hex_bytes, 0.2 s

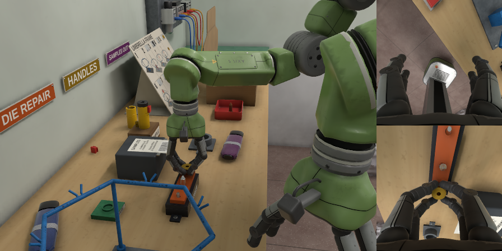R -15 463 801, -1 100 1, -100 -1 3, 0, tips 19 -8 145, 18 8 145, -18 10 146, -18 -11 146. L 140 344 343, -10 100 1, -62 -7 78, 126, tips 18 74 147, 18 -74 147, -18 -74 147, -18 74 147. Base. Camera 522, -1 40 92, 100 3 0

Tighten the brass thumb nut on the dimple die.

8028008018027FD6E8E3C7FD78F81180087480C80087081880079D814800800800800800800000800800800800800800800800800800800800800800800
